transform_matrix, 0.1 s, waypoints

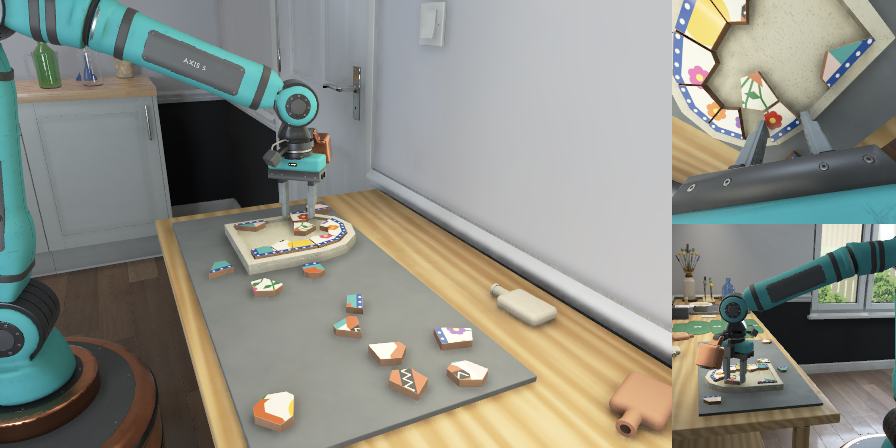R 534 -349 830, 0 0 -100, -44 90 0, 46. Camera -158 -1074 1204, 69 62 -38, 67 -75 0
matrix: -0.898 -0.439 -0.001 0.534 -0.439 0.898 0.001 -0.349 0.000 0.001 -1.000 0.830; gripper: 0.046

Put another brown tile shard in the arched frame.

matrix: -0.901 -0.433 0.005 0.533 -0.433 0.901 0.004 -0.350 -0.006 0.001 -1.000 0.823; gripper: 0.042
